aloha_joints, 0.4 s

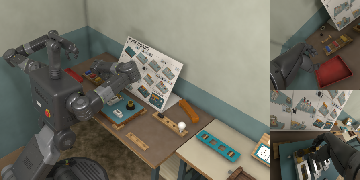R joints 109 2 -107 104 76 -100 143, 427 15 75, 0 0 -100, 74 -68 0, 31, tips 16 24 124, 24 70 126, 6 69 125, -10 41 58, -22 41 53. L joints 142 103 -114 131 78 -80 29, 363 407 172, 0 0 -100, -100 0 0, 32, tips 15 -23 124, 24 -70 125, 7 -70 125, -10 -40 66, -21 -39 59. Torso joints 223. Base. Camera -507 -1193 1272, 53 58 -62, 74 -67 1
[2.477, 1.799, -1.987, 2.279, 1.366, -1.390, 0.506, 0.33, 0.015, -0.023, 0.124, 0.024, -0.070, 0.125, 0.007, -0.070, 0.125, -0.010, -0.040, 0.066, -0.021, -0.039, 0.059, 1.903, 0.034, -1.870, 1.816, 1.332, -1.754, 2.495, 0.32, 0.016, 0.024, 0.124, 0.024, 0.070, 0.126, 0.006, 0.069, 0.125, -0.010, 0.041, 0.058, -0.022, 0.041, 0.053, 0.223, 0.000, 0.000, 0.000]

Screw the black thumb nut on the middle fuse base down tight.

[2.478, 1.798, -1.987, 2.280, 1.367, -1.391, 0.508, 0.34, 0.015, -0.023, 0.124, 0.024, -0.070, 0.125, 0.007, -0.070, 0.125, -0.010, -0.040, 0.066, -0.021, -0.039, 0.059, 1.969, 0.200, -1.921, 2.032, 1.100, -1.446, 2.059, 0.33, 0.015, 0.024, 0.124, 0.024, 0.071, 0.126, 0.007, 0.070, 0.125, -0.010, 0.041, 0.064, -0.022, 0.040, 0.057, 0.223, 0.000, 0.000, 0.000]
